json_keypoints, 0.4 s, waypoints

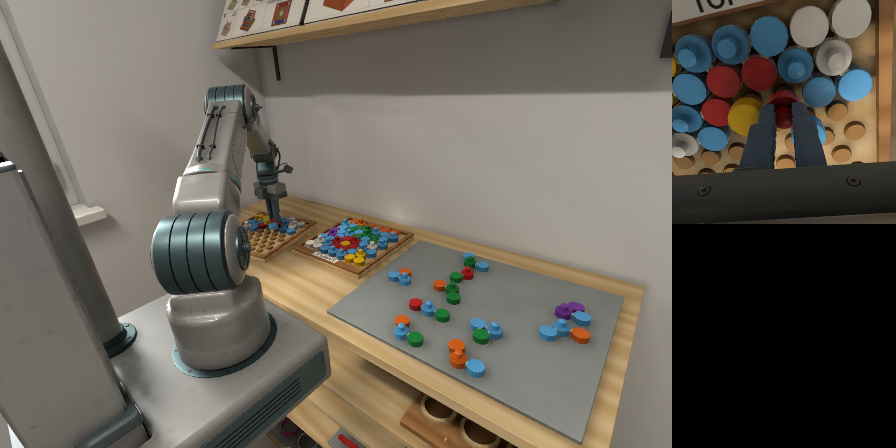R 512 481 68, 0 0 -100, 9 -100 0, 13. Base. Camera -123 -471 524, 63 66 -41, 69 -72 -9
{"arm": {"points": [512.1, 480.4, 187.9, 510.0, 496.8, 68.0, 513.0, 464.4, 67.9]}, "base": [0.0, 0.0, 0.000]}

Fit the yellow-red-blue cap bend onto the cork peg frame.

{"arm": {"points": [512.0, 480.4, 163.9, 510.6, 490.7, 43.9, 512.4, 470.5, 43.9]}, "base": [0.5, 0.0, 0.000]}
